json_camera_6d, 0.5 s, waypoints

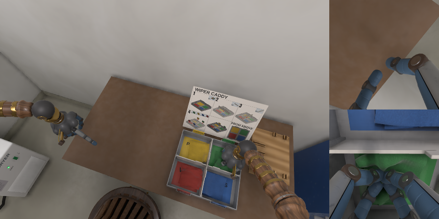R 373 313 1044, 0 47 88, -46 -79 42, 4, tips 0 -13 176, 3 -1 177, -1 11 176, -15 -1 173. L -493 117 986, 4 41 91, -56 77 -32, 16, tips 0 18 179, 146 0 158, 0 -18 179, -146 0 157. Base. Camera 1090, 0 -48 -88
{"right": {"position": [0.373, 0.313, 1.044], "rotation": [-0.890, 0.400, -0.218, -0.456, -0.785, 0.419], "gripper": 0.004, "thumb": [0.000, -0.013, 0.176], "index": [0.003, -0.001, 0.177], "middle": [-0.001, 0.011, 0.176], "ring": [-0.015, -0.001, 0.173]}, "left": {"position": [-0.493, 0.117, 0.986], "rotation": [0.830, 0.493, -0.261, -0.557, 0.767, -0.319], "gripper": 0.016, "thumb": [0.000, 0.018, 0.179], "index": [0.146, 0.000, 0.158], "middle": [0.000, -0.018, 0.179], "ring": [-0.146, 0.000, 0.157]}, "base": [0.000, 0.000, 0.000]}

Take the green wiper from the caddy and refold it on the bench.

{"right": {"position": [0.373, 0.306, 1.034], "rotation": [-0.890, 0.399, -0.220, -0.456, -0.785, 0.421], "gripper": 0.000, "thumb": [0.000, 0.010, 0.160], "index": [-0.032, 0.000, 0.145], "middle": [0.000, -0.024, 0.148], "ring": [0.013, 0.000, 0.153]}, "left": {"position": [-0.493, 0.117, 0.986], "rotation": [0.830, 0.493, -0.262, -0.557, 0.767, -0.319], "gripper": 0.016, "thumb": [0.000, 0.018, 0.179], "index": [0.146, 0.000, 0.158], "middle": [0.000, -0.018, 0.179], "ring": [-0.146, 0.000, 0.157]}, "base": [0.000, 0.000, 0.000]}
